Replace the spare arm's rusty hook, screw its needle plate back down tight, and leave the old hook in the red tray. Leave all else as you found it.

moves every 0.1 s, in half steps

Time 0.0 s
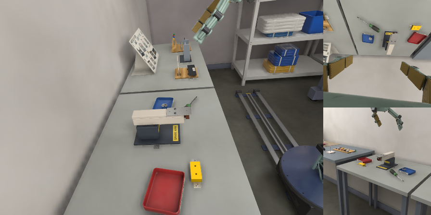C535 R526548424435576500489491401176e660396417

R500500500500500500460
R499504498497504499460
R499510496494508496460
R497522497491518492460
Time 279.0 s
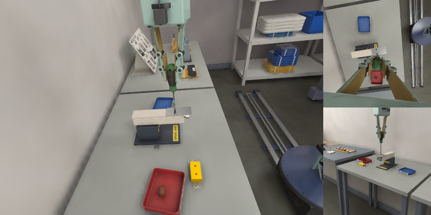C535 R501567388500600500594500466030e602423399

R500510500500584500500
R500510500500584500500
R500510500500584500500
R500510500498584501500
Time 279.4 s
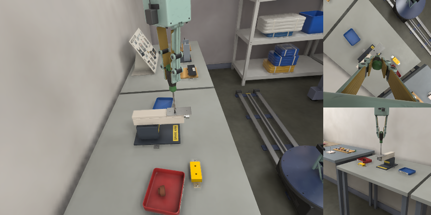C535 R501567388500600500550500414030e602423399

R500510500498568501500
R500510500500536500500
hold
hold
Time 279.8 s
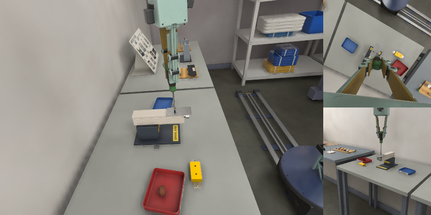C535 R501567388500600500529500404030e602423399

hold
R500502500
R500496500498496501500
R500494500498468501500
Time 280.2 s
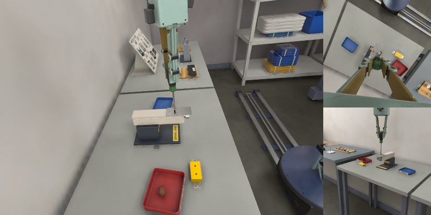C535 R501567388500600500533500406030e602423399

R500494500498436501500
R500498500500420500500
R500500500500420500500
R500500500500420500500
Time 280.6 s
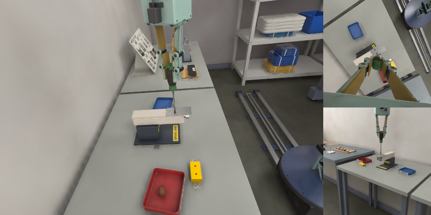C535 R501566388500600499580500440030e602422399

R501500502500420500500
R503500501500418500500
R502498499500418500500
R500500500500418500500
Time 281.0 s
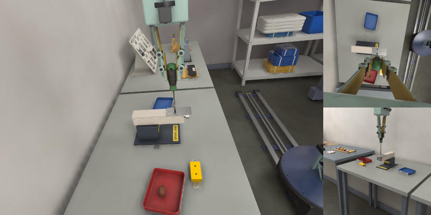C535 R501566388500600499600500497030e602422399

R500500500500420500500
R500500500500420500500
R500498500500418500500
R500500500500418500500
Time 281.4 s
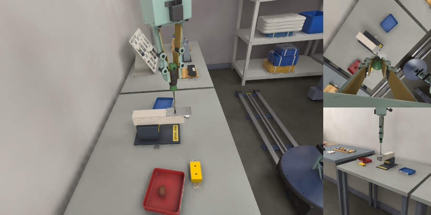C535 R501566388500600499588500548030e602422399

R501500502500418500500
R501500502501420502500
R500500500501420502500
R500498500500420500500
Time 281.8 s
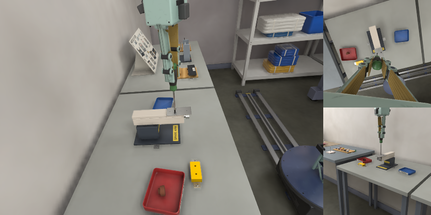C535 R501566388500600500537500593030e603422399

R500498500500418500500
R498500501500418500500
R498500501500420500500
R500500500500420500500
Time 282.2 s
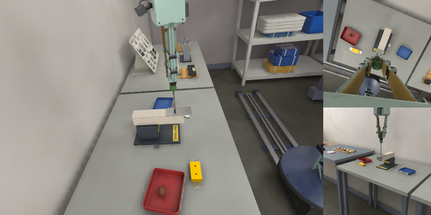C535 R501566388500600500477500597030e602422399

R500500500500420500500
R500500500501418502500
R498500501500418500500
R500498500500418500500
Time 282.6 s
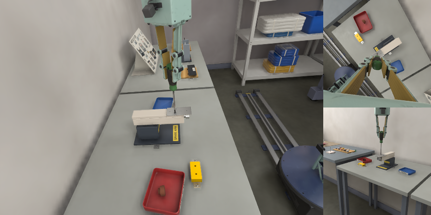C535 R501566388500600500425500566030e602422399

R500500500500420500500
R500500500500420500500
R500500500501418502500
R500500500500418500500
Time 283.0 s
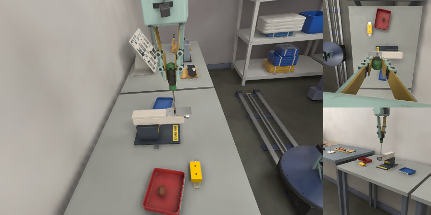C535 R501567389500600500401500511030e602422399

R500498500500420500500
R498500501500430500500
R500508500500460500500
R500512500500498500500
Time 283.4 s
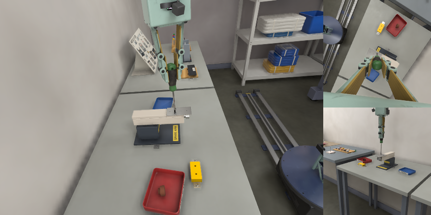C535 R500567389500600500404500472030e602423399

R500510500500538500500
R500510500500568500500
R500510500500582500500
R500510500500584500500
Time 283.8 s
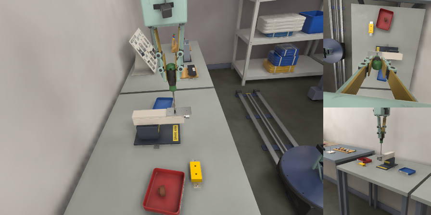C535 R500567389500600500402500520030e601423399

R502510499500584500500
R502510499500584500500
R502510499500584500500
R500510500500582500500
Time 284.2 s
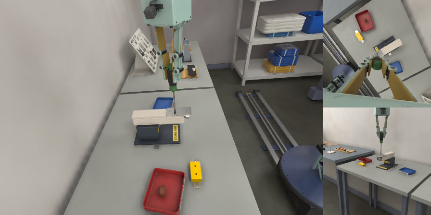C535 R501567388500600500432500573030e602423399

R500510500500582500500
R500510500498584501500
R502510499498584501500
R502510499500582500500
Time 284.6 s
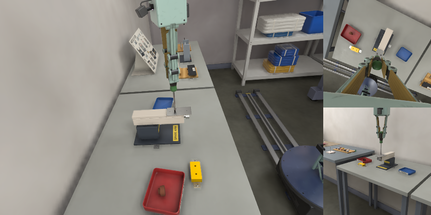C535 R501567389500600500478500598030e602423399

R500510500500582500500
R500510500500584500500
R500510500498584501500
R500510500500584500500
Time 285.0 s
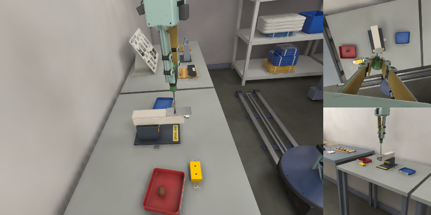C535 R501567388500600500545500589030e602423399

R500510500500584500500
R500510500500584500500
R500510500500584500500
R500510500500584500500
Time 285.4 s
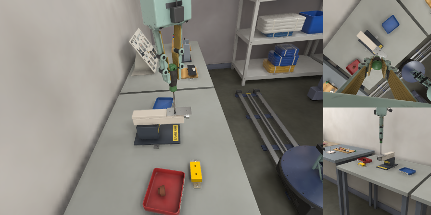C535 R501567388500600500588500547030e602423399

R502510499500582500500
R500510500498582501500
R500510500498584501500
R500510500500584500500
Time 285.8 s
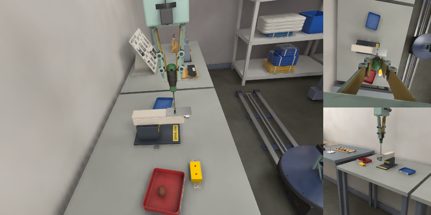C535 R501567388500600500599500488030e602423399

R499510498500584500500
R500510500500584500500
R500510500498584501500
R500510500498582501500
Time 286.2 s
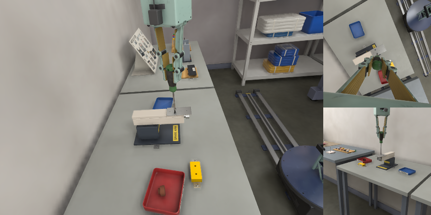C535 R501567388500600500574500433030e602423399

R500510500498582501500
R500510500500584500500
R500510500498568501500
R500510500498536501500
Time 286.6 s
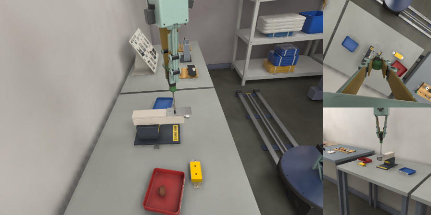C535 R501567388500600500534500406030e602423399

hold
hold
R500504500500502500500
R500496500500496500500
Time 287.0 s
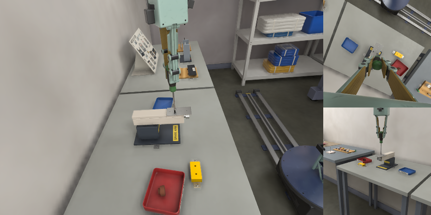C535 R501567388500600500530500405030e602423399

R500496500500468500500
R500496500498438501500
R500498500498422501500
R500498500500418500500
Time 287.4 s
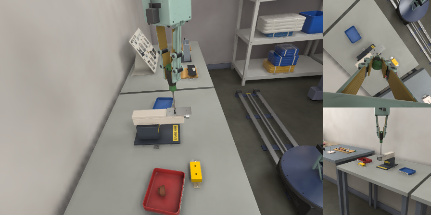C535 R501567388500600499570500428030e602422399

R502500499500418500500
R502500499502418499500
R500500500500420500500
R500500500500420500500
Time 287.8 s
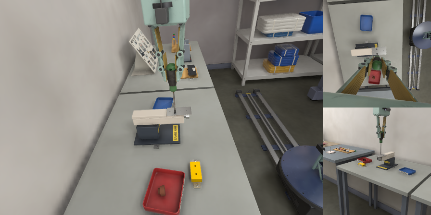C535 R501567388500600500598500481030e602422399

R501500502500418500500
R500500500500418500500
R500498500500418500500
R500500500500420500500
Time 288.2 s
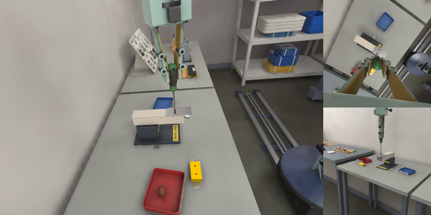C535 R501567388500600500591500541030e602422399

R500500500500420500500
R500500500500418500500
R501500502500418500500
R501498502500420500500
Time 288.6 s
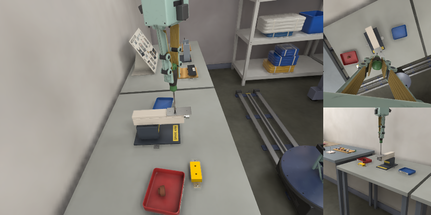C535 R501567388500600500551500586030e602422399

R500498500500420500500
R500500500500420500500
R500500500500418500500
R498500501500418500500
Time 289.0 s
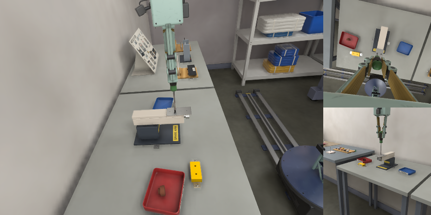C535 R501567388500600500500500600030e602422399

R498500501500418500500
R500500500500420500500
R500498500500420500500
R500498500501420502500
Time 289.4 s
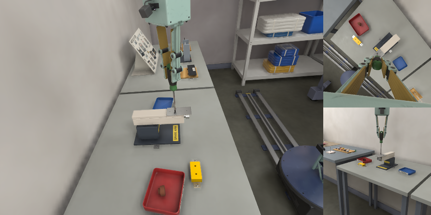C535 R501567389500600500437500577030e602423399

R500500500501418502500
R500500500500418500500
R500500500500418500500
R500500500500420500500
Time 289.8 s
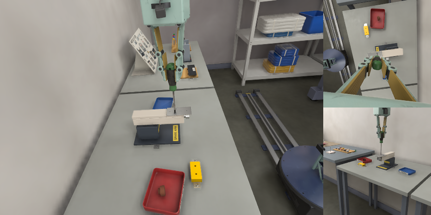C535 R501567389500600500404500526030e602423399

R500498500500420500500
R498498501500420500500
R499500498500428500500
R500500500500458500500
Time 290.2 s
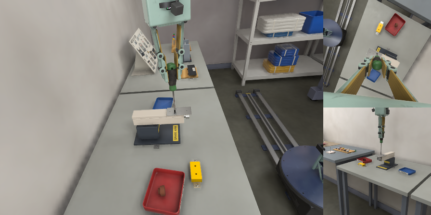C535 R501567388500600500404500472030e602423399

R500500500
hold
R500500500500500500500
hold
R500502500
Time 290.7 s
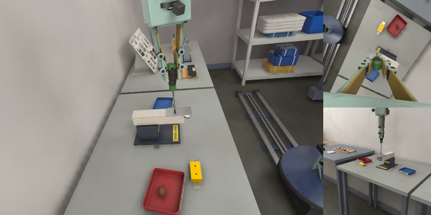C535 R500567389500600500404500471030e602423399

R500510500
R500514500500510500500
R500514500500540500500
R500514500500568500500
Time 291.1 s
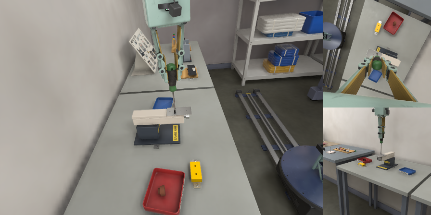C535 R500567389500600500401500490030e602423399

R500514500500580500500
R502514499500582500500
R502514499500582500500
R502514499500584500500
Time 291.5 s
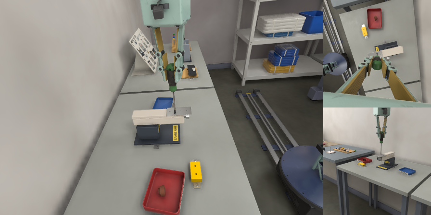C535 R501567388500600500413500548030e602423399

R500514500498582501500
R501514502498582501500
R501514502498582501500
R500514500500584500500
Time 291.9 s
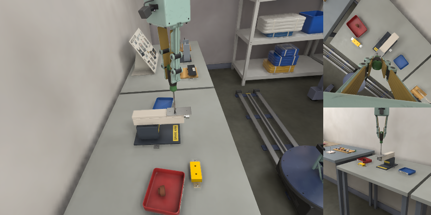C535 R501567389500600500456500590030e602423399

R499514498500584500500
R499514498500582500500
R502514499500582500500
R502514499498582501500
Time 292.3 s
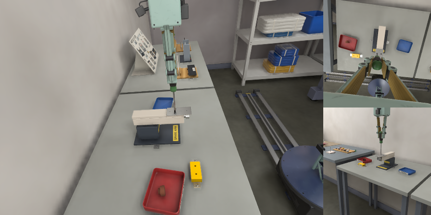C535 R501567388500600500508500600030e602423399

R502514499498582501500
R500514500499584498500
R500514500499584498500
R500514500500582500500
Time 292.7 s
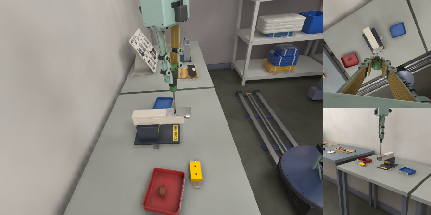C535 R501567388500600500570500572030e602423399

R502514499498582501500
R500514500500582500500
R500514500500582500500
R500514500500582500500
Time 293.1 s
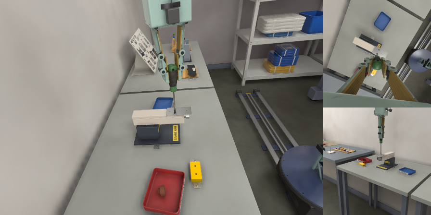C535 R501567388500600500598500519030e602423399

R500514500500584500500
R500514500498584501500
R500514500500582500500
R500514500500582500500
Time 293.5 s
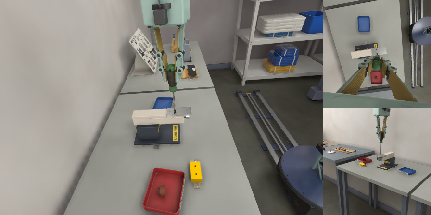C535 R501567388500600500594500466030e602423399

R499514498500582500500
R500514500500582500500
R500514500498582501500
R500514500498582501500
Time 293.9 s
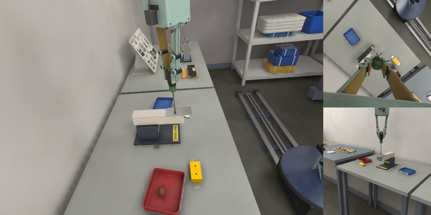C535 R501567388500600500551500414030e602423399

R502514499498568501500
R498514501499536498500
hold
hold
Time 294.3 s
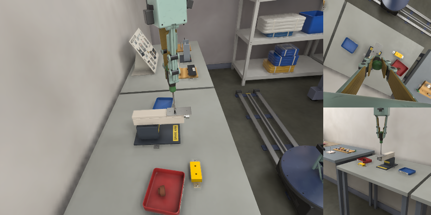C535 R500567388500600500530500405030e601424399

R502506499
R500498500500494500500
R502496499500466500500
R502496499498436501500
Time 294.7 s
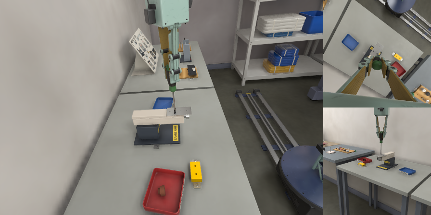C535 R501567388500600500546500411030e602423399

R502500499498422501500
R500500500500420500500
R500500500500420500500
R500500500500418500500
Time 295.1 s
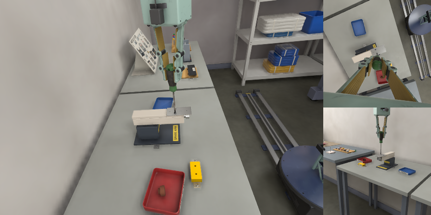C535 R501567388500600500588500453030e602422399

R500500500500418500500
R500500500500420500500
R500500500500420500500
R500500500500420500500
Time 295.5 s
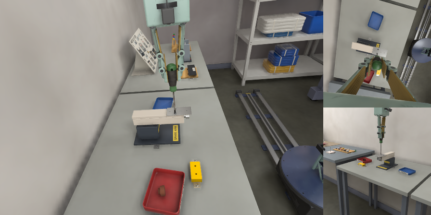C535 R501567388500600500599500512030e602423399

R502500499500418500500
R500500500500418500500
R500500500500420500500
R501500502500420500500
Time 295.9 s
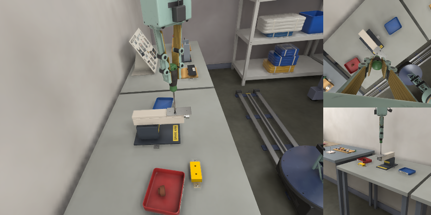C535 R501567388500600500579500561030e602422399

R501500502500420500500
R500498500500418500500
R500500500500418500500
R500500500500418500500
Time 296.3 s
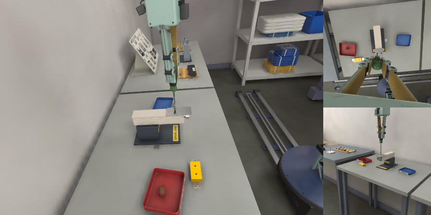C535 R501567389500600500522500598030e602422399

R500500500500420500500
R500500500500420500500
R500500500500420500500
R500500500500420500500
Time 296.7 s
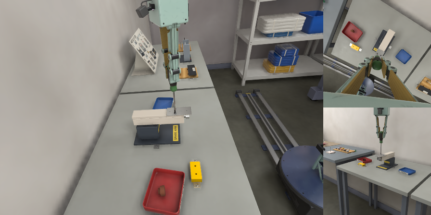C535 R501567388500600500463500593030e602422399

R498500501500418500500
R498500501500418500500
R500500500500418500500
R500500500500420500500
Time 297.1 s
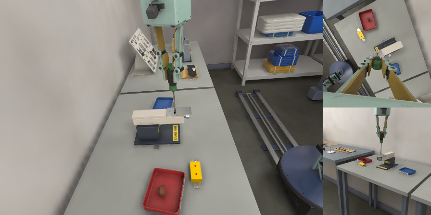C535 R501567389500600500416500554030e602423399

R500498500500420500500
R500500500500418500500
R500500500500418500500
R500500500500418500500
